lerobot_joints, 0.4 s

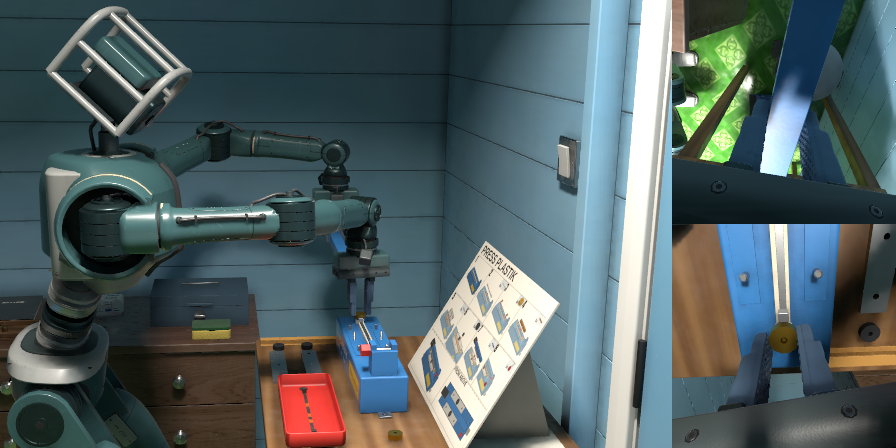R joints 91 -1 -99 59 -84 83 140, 526 46 901, 0 0 -100, -98 -17 0, 22. L joints 111 56 -116 77 103 -85 -73, 519 406 972, 0 -1 -100, 100 -1 0, 25. Torso joints 364. Base. Camera 230 -1763 1477, 13 97 -21, 99 -13 2
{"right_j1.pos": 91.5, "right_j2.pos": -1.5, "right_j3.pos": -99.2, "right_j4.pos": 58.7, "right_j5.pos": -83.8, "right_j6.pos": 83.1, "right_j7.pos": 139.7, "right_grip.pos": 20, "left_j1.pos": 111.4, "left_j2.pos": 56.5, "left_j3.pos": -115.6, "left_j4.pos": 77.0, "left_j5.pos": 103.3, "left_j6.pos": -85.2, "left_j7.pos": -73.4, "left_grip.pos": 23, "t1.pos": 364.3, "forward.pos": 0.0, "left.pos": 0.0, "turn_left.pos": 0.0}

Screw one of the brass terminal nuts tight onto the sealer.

{"right_j1.pos": 91.5, "right_j2.pos": -1.4, "right_j3.pos": -99.2, "right_j4.pos": 58.8, "right_j5.pos": -83.8, "right_j6.pos": 83.1, "right_j7.pos": 139.3, "right_grip.pos": 31, "left_j1.pos": 111.5, "left_j2.pos": 56.5, "left_j3.pos": -115.6, "left_j4.pos": 77.1, "left_j5.pos": 103.3, "left_j6.pos": -85.4, "left_j7.pos": -73.4, "left_grip.pos": 0, "t1.pos": 364.4, "forward.pos": -0.2, "left.pos": 0.0, "turn_left.pos": 0.0}
